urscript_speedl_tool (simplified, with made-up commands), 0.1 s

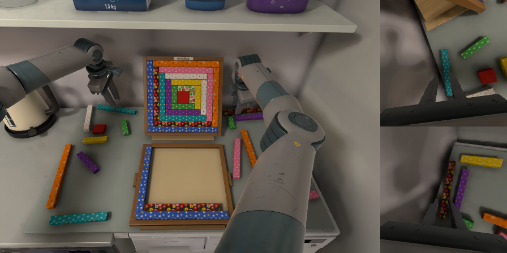R 214 596 737, 7 94 34, 20 32 -93, 33. L -301 576 740, 6 96 26, -17 27 -95, 33. Base. Camera 1492, 2 70 72, 100 -2 0

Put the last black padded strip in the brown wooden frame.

right: speedl(in_tool([-0.007, 0.011, 0.027, 0.00, 0.00, 0.00]), a=5)
right: rq_move(190)
left: speedl(in_tool([0.000, 0.000, 0.000, 0.00, 0.00, 0.00]), a=5)
left: rq_move(190)
set_base([0.000, 0.000, 0.00])
